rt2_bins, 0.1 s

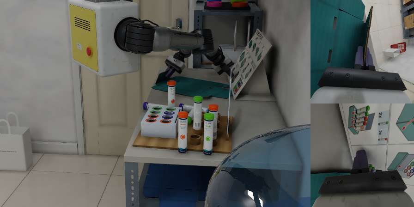R 739 41 911, 66 -15 -74, 64 -41 65, 0. L 474 250 893, -71 0 -71, -38 85 38, 3. Base. Camera -741 -1607 1528, 49 80 -34, 85 -52 0

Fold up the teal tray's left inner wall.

0 128 128 128 128 128 128 241 128 128 128 128 128 128 255 128 128 128
